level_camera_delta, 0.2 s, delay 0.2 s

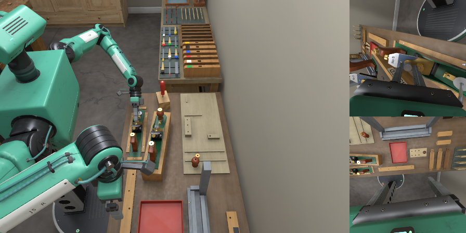R -151 593 251, 0 100 0, 12 0 -99, 110. L -231 1017 869, 1 71 -71, -5 71 70, 27. Base. Camera 1116, -1 76 65, 100 1 0

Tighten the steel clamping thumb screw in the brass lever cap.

L500499502499426574509 B500500500
